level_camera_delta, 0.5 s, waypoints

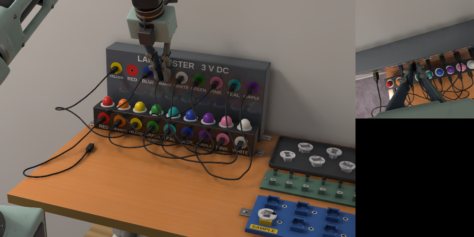R -27 453 1243, 14 90 41, 95 0 -32, 11. Camera 610, 1 42 91, 100 -2 0

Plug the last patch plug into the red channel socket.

R499497498500500500511
